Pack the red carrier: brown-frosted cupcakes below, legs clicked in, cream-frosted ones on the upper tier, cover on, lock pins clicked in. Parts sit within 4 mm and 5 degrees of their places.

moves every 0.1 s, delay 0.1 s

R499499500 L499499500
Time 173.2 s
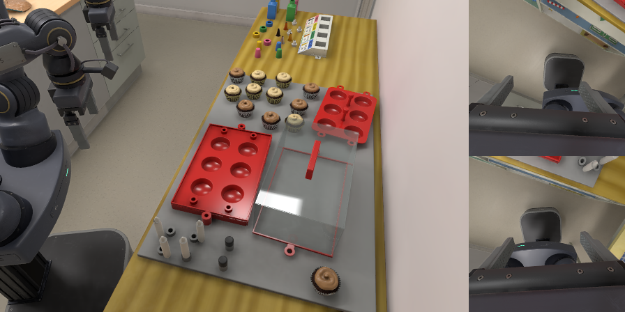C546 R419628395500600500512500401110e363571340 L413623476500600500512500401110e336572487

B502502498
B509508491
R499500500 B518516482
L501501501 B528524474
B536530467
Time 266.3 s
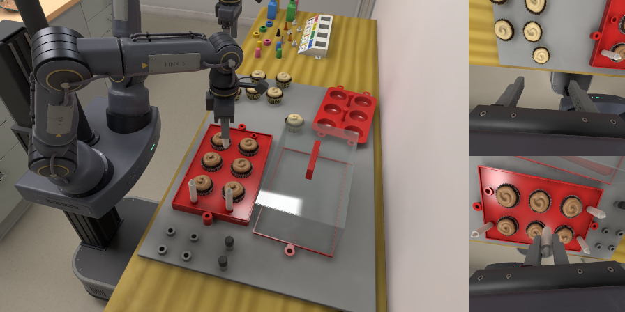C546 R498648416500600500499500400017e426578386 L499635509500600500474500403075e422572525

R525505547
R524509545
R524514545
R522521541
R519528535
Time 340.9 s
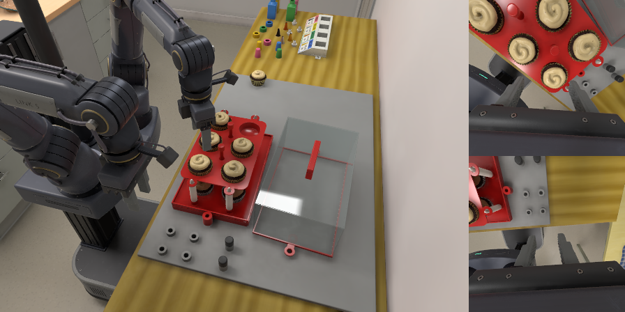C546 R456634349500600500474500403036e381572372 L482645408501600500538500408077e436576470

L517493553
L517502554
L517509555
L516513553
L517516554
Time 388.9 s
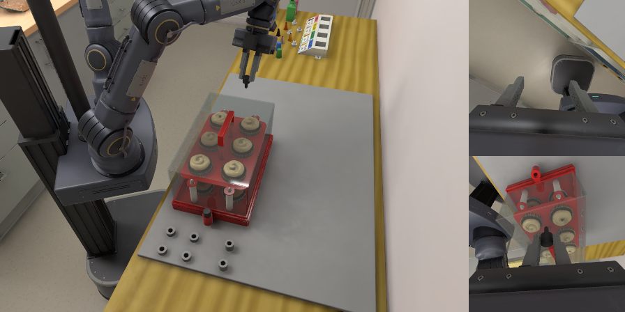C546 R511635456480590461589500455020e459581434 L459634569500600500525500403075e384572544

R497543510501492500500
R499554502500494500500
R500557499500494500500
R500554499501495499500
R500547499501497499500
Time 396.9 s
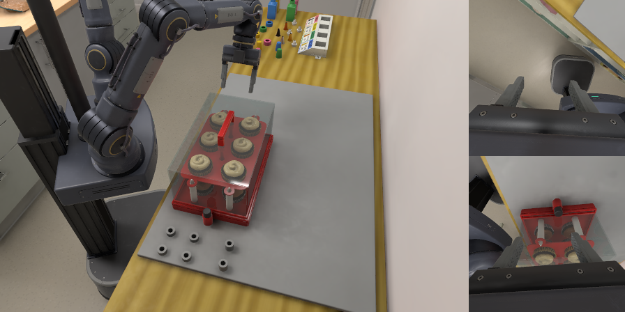C546 R504657474487589457596501473081e461585443 L459634569500600500525500403075e384572544

hold
hold
hold
hold
hold
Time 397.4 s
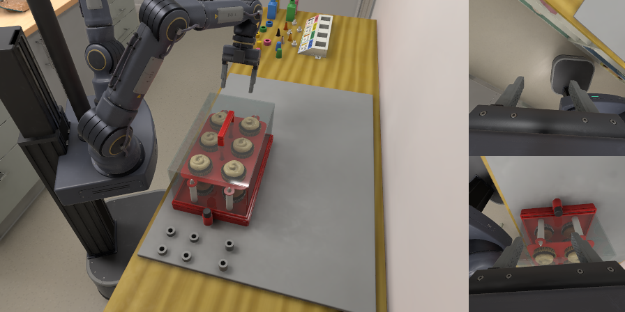C546 R504657474487589457596501473081e461585443 L459634569500600500525500403075e384572544

done
